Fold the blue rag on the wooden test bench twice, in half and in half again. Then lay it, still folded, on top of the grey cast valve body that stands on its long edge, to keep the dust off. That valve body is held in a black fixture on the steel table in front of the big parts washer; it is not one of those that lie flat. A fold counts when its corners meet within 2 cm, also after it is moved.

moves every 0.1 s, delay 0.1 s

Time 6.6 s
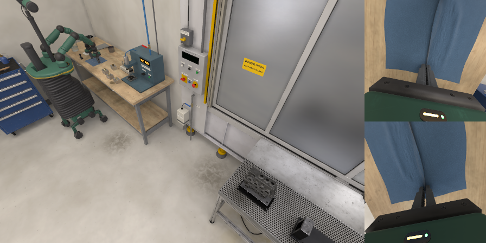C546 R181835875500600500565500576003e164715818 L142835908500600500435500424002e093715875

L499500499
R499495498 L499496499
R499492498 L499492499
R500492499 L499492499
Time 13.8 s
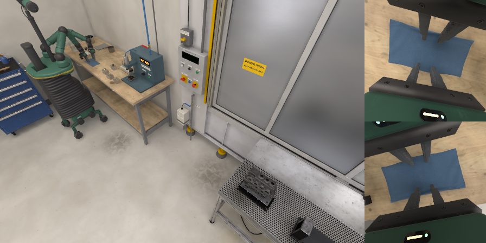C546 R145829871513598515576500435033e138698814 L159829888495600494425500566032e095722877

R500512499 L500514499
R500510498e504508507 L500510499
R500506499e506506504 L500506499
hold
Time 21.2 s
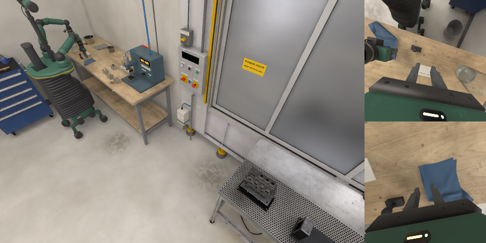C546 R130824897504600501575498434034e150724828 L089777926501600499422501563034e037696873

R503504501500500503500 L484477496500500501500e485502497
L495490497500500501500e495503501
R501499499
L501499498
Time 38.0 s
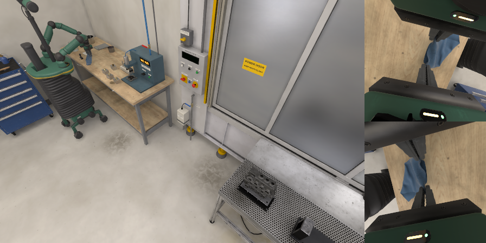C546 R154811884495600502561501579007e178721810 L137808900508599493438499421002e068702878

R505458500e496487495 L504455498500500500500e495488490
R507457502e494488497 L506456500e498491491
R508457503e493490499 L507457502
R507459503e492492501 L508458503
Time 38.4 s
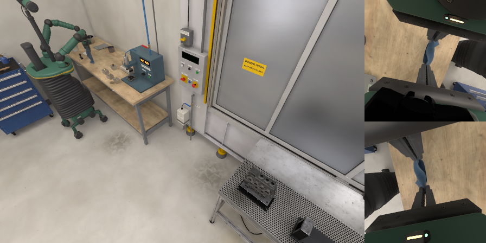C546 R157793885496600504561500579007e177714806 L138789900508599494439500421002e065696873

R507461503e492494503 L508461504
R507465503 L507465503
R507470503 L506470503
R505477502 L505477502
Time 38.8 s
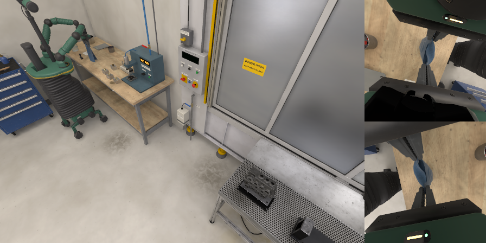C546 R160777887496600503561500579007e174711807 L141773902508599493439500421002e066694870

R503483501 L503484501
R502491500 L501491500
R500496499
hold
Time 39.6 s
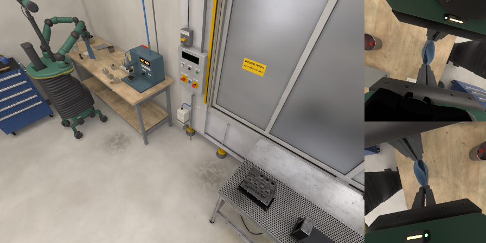C546 R162770888496600503561500579007e171710808 L143766903508599493439500421002e068694870

hold
hold
hold
hold
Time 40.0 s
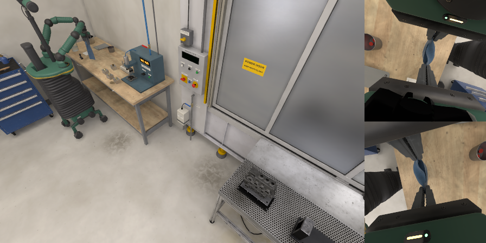C546 R162770888496600503561500579007e171710808 L143766903508599493439500421002e068694870

hold
hold
hold
hold
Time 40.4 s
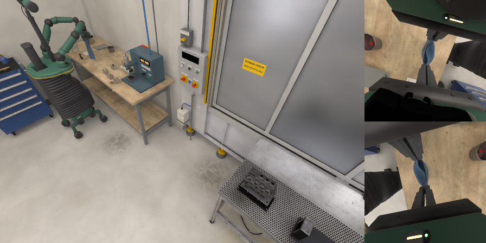C546 R162770888496600503561500579007e171710808 L143766903508599493439500421002e068694870

hold
hold
hold
hold
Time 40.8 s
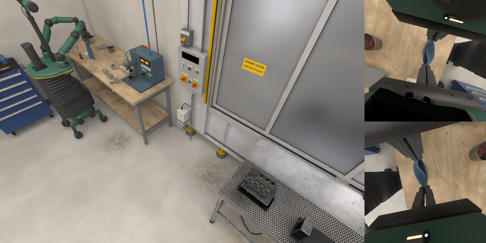C546 R162770888496600503561500579007e171710808 L143766903508599493439500421002e068694870

R496499494 L496498494
R492499489 L492498489
R488498481 L487498481
R484497474 L484498475
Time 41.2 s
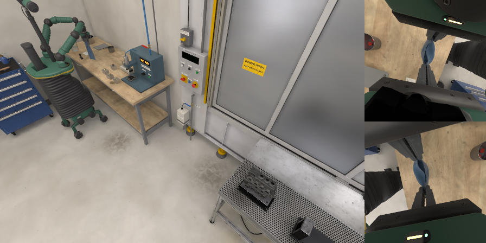C546 R160770886496600503561500579007e172708806 L142766901508599493438500421002e066692868

R481498470e506487477 L481498470
R480500468e506488477 L479499468
R480505469 L479504469
R482508471 L482509471
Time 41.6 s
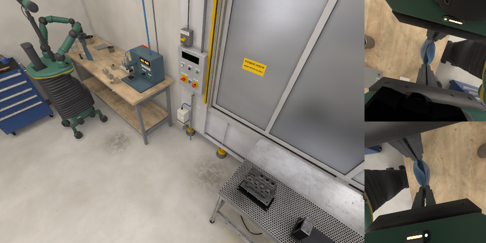C546 R153770875496600504561499579007e174702796 L134766889508599494439500421002e059685858

R485508476 L485509476
R489506481 L489506481
R494505487 L495504487
R499504493 L499503493
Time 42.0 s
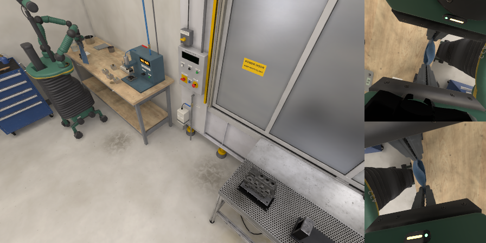C546 R147774864496600504561499579007e175697788 L128770879508599494439500421002e056680848

R505504500499500501500 L505503499499500500500
R509506505498500502500 L509505506499500501500
R512510512498500502500 L513510513498500501500
R515514518498500502500 L516515519498500501500
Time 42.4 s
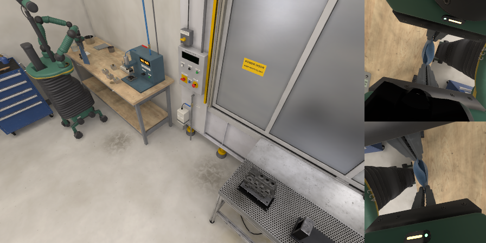C546 R148776863495600502561501579007e176699788 L130772878507599492439499421002e057681852

R518519522497500502500e509525525 L519520523498500502500
R520524524497500502500e508530528 L520524526498500502500
R521529525498500502500e505531528 L522528527498500502500
R521532526499500501500e503532528 L522531527
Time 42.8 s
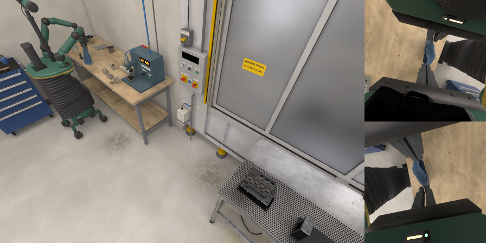C546 R156785873491600498561507579007e179708798 L137781888504599488438493421002e065691867

R522533526499500501500 L523533527499500501500
R522534526 L522533527
R521532525 L521532526
R519528523502501498500 L519528524502499498500
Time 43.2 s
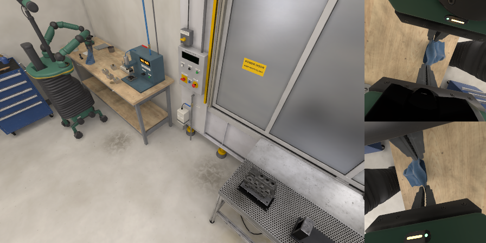C546 R165799884489599495561511579007e179722810 L147795900502599485439489422002e077707879

R516519519 L515519519503499498500
R512510515503500497500 L512510514503500498500
R508506510503500497500 L508505509503500498500
R505504505503500498500 L505504506503500498500
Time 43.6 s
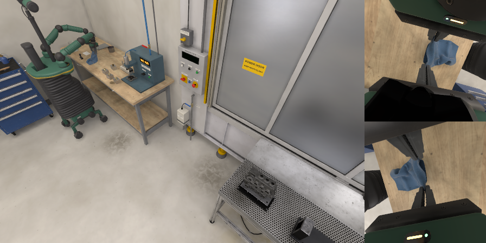C546 R172809893491599496561509579007e175731818 L154805909503599487439492421002e084717882

R503502502 L502502502
L501500500
hold
hold
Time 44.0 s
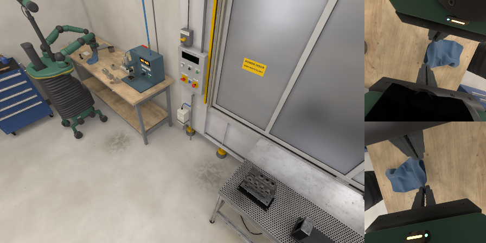C546 R173811895492600498561506579007e175733818 L155806911505599490439495421002e085718882

L499498498
R500498499501500499500 L500498499
R503498503502500498500 L504499504502500498500
R508498507503500498500 L509501509503500497500
R512501513504500497500 L515505516504500496500
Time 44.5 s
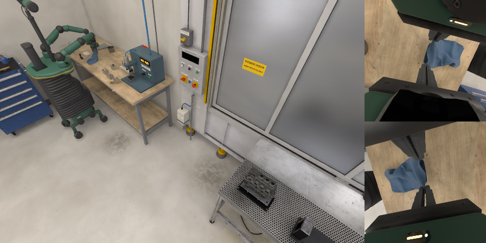C546 R174811896494600500561504579007e175732818 L156806912506599490439496421002e085718882

R515506517505500496500 L518510522506500496500
R516512519506500495500 L519516524506500496500
R516516519506500495500 L518520522506500495500
R514517517506500495500 L516522519507500495500
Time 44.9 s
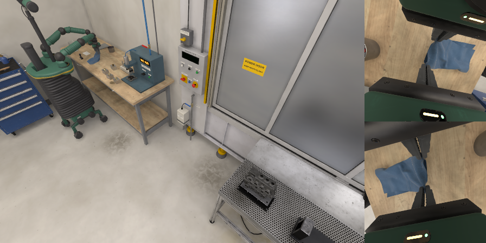C546 R180814903499600507561496579007e173736821 L163811921511599497439504421002e090725883

R512517514506500495500e499518504 L513520517507500495500
R509514510505500496500e500517504 L510516512505500496500
R506511506503500498500e497513504 L508512508503500497500
R503505503502500499500 L504506504
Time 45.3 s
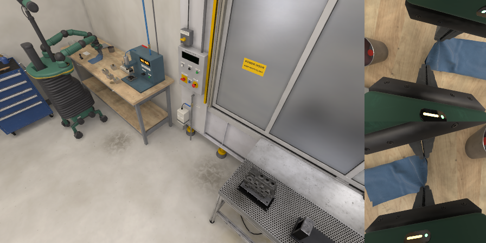C546 R185821910504599514561486578004e172742823 L169820928517599504439514422002e093733884

hold
hold
R499498498 L499498498
hold
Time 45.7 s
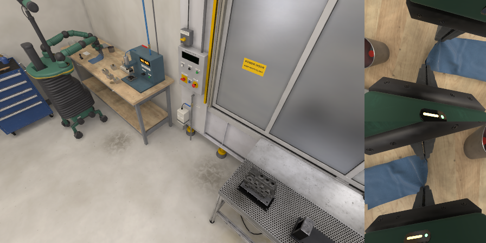C546 R186823911505599515561485578004e172743823 L170822930518598506439515422002e094735884

hold
hold
R498493496499500501500 L497492496
R495485494 L494484493499500501500
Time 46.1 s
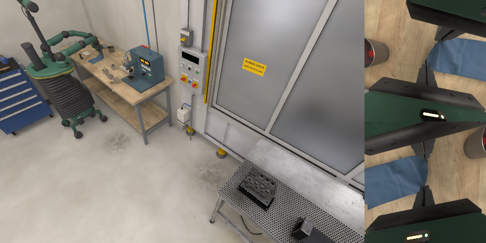C546 R186823911505599516561485578004e171743823 L170822930518598506439515422002e094735884

R491472489497500502500 L490470487496500503500
R487461483495500504500 L485458481495500504500e493481499
R481453476494500505500 L479450474495500505500
R475449469494500505500 L473446467494500505500
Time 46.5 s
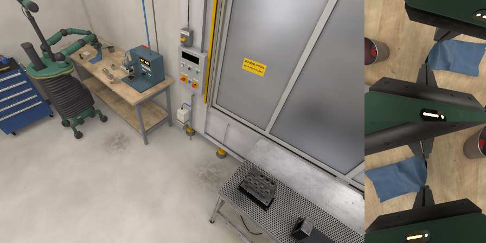C546 R183813908502599511561490579004e172737822 L167811925515599502439511422002e091727883

R470448462495500504500 L468443460494500504500
R467449458496500504500e510461471 L464444455495500504500
R465452456e508463468 L462449452
R465457456 L462455452
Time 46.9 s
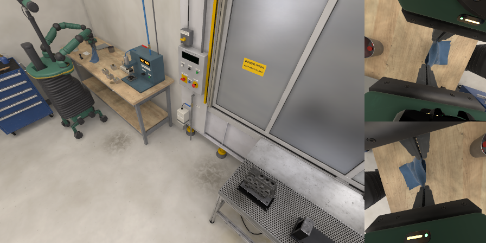C546 R172793893497600505561498579004e176720811 L155789910510599495439502421002e079707878

R466464458 L464462455
R468470461 L467469459
R473478467e497480477 L471477465e476477474
R479484473 L477484471e481483477
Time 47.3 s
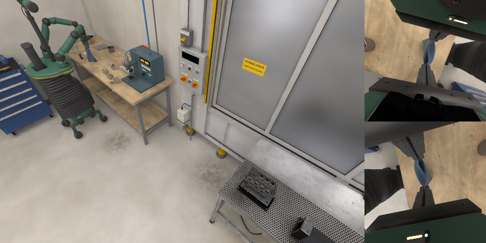C546 R159777876497600505561498579004e176704796 L140773891509599495439502421002e064688863

R485490481 L484489480
R489493487 L489493487
R494496493 L494496492
R496497496 L497498496
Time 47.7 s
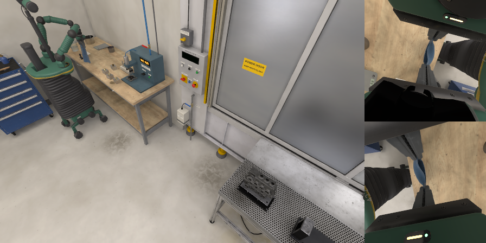C546 R152773867496600504561499579004e175699789 L133769882509599494439501421002e058682854

hold
hold
R500499499
L499498498
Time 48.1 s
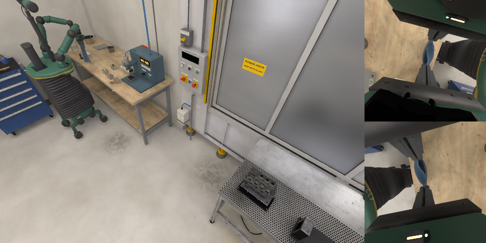C546 R151772866496600504561500579004e175698789 L133768881508599494439500421002e058682853

hold
hold
hold
hold
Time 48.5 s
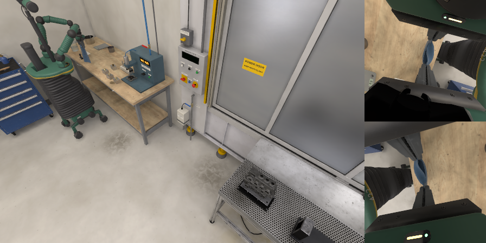C546 R151772866496600504561500579004e175698789 L132768881508599494439500421002e058682853

hold
hold
hold
hold
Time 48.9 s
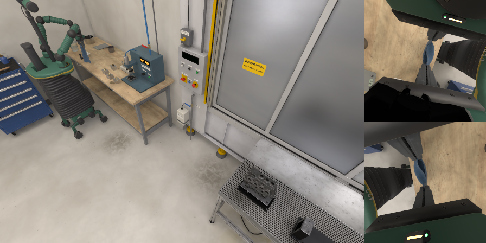C546 R151772866496600503561500579004e175698789 L133768881508599494439500421002e058682853

hold
hold
hold
hold
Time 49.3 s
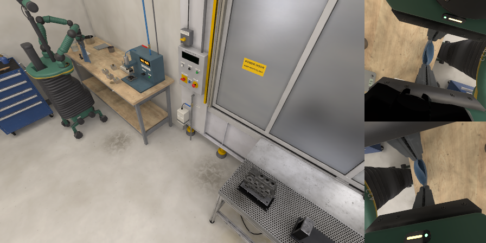C546 R151772866496600504561500579004e175698789 L133768881508599494439500421002e058682853

hold
hold
hold
hold
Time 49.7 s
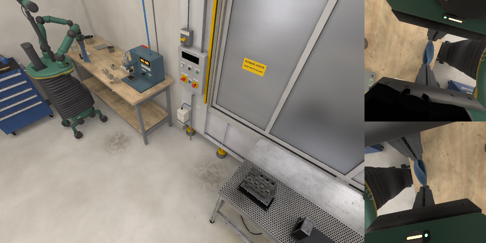C546 R151772866496600504561500579004e175698789 L133768881508599494439500421002e058682853

hold
hold
hold
hold
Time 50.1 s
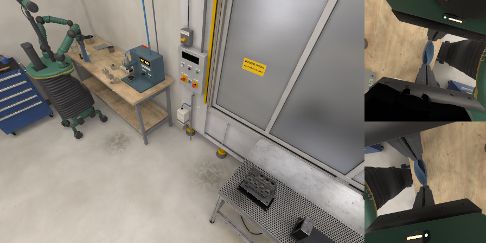C546 R151772866496600504561500579004e175698789 L133768881508599494439500421002e058682853

hold
hold
R500502500 L500502500
R501505501 L501505502
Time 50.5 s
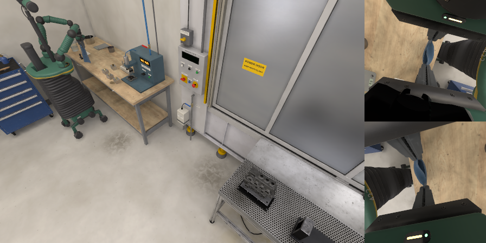C546 R151772866496600504561500579004e175698789 L132768881508599494439500421002e058682853

R503507504 L504507504
R506508507 L506508507
R510511511 L509511512
R513513515 L513512516
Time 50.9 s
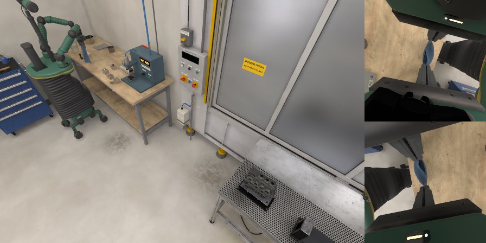C546 R153776868496600503561500579004e176700791 L134772883508599494439500421002e059684857

R517515521 L518515522
R520518525 L522519526
R522521527 L525523529
R523523528e503529526 L525525531
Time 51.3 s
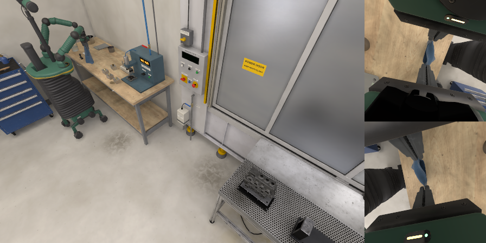C546 R160783877495600503561501579004e177707799 L141779892508599493439499421002e066692867

R523525527e502531526 L524526530
R522526526e499531526 L524527529
R521527525 L523529528502500499500
R521529525502500498500 L522531526503500498500
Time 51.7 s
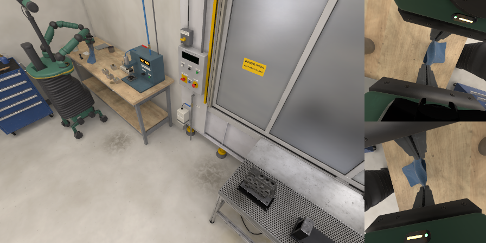C546 R169794889495600503561501579004e177719809 L152790906508599493439499421002e077705877

R519530523503500497500 L521532525503500497500
R518530521504500497500 L519532523503500497500
R516530519504500497500 L517532521503500497500
R515529517504500497500 L516531519504500497500
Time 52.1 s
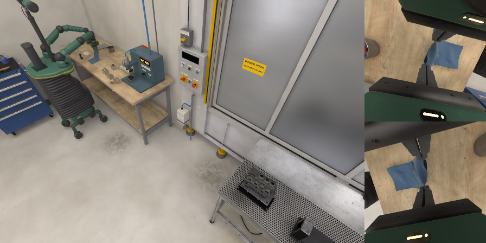C546 R177807900497600505561498579004e174731818 L160805917510599495438502421002e086720882

R511526514504500497500 L514528516504500497500
R509521511 L511524513503500497500
R506515507503500498500 L507517509503500497500
R503510504503500498500 L504510505503500498500
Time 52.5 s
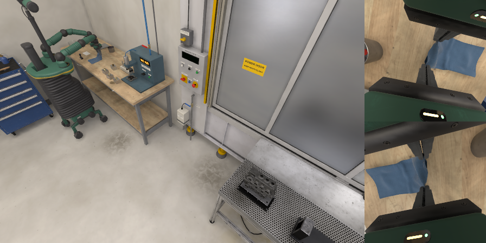C546 R183819907500600509561493579004e171740823 L166818924513599499439507421002e092731884

L501503501
L500499499
R500498498
hold
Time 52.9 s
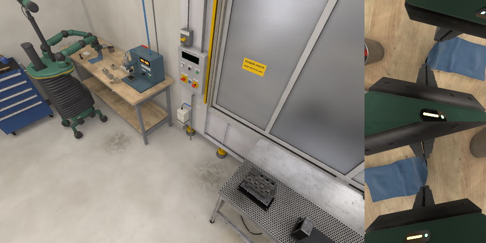C546 R183822908502599511561490579004e172741823 L167821926514599502439510422002e093733884

hold
Le504501497
L499499498e508497493
Le511495490
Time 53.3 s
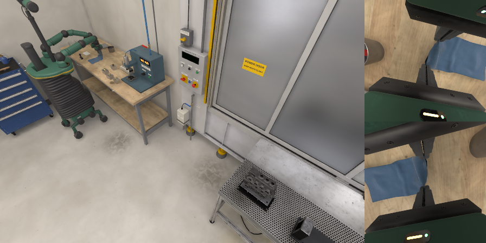C546 R184822908502599512561490579004e172741823 L167821926515599502439510422002e094733883

Le512496489
Le512497489
Le513499489
Le513499488
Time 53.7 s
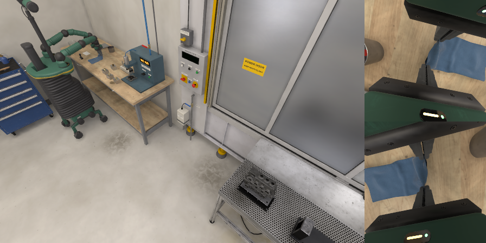C546 R184822908502599512561490579004e172741823 L167821926515599502439510422002e098729879

R498496498 L499494499
R498492496 L499488498
R495487493 L496481495
R492481490e507488493 L492475491
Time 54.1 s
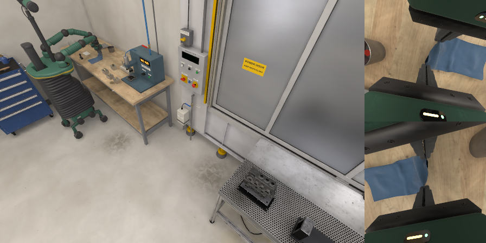C546 R183820907502599512561490579004e172740822 L167818926515599502439510422002e101727876

R488479485e511484485 L487471484
R485478480501500499500 L482470476501500499500
R482481475503500498500 L477475469502500498500e481453478
R479485472504500497500 L473481464504500497500
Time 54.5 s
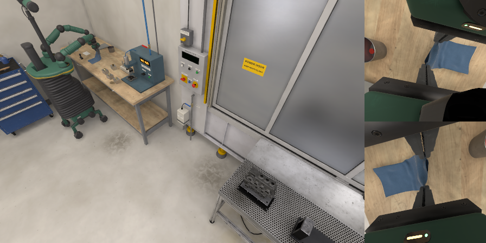C546 R178812901503599513561488579004e177731816 L162807919516599503439513422002e095713871

R477492470506500495500 L470490461506500496500
R477499469507500494500 L469500460507500494500
R477508469509500493500e497471479 L470511462508500493500
R477516471510500492500e491474486 L473520466510500492500
